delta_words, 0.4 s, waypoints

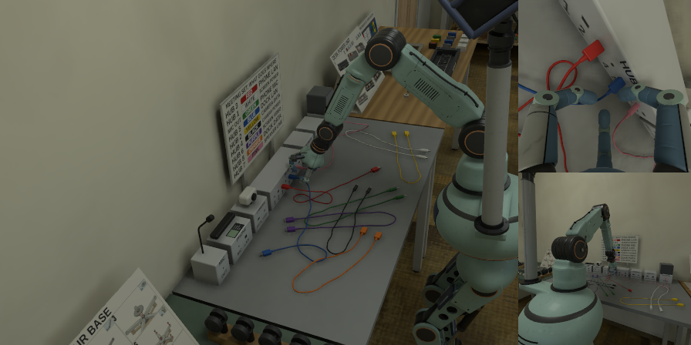R 53 1115 1644, -42 88 22, 4 -23 97, 30, tips 0 -20 133, 25 14 134, -18 10 132. Base. Camera 1977, -5 55 83, 100 9 0

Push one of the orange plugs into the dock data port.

R right 68 up 17 near 102 tipnear 9 cw 22 tipleft 3 close 5t500500500i494497498m500500500 B500500500
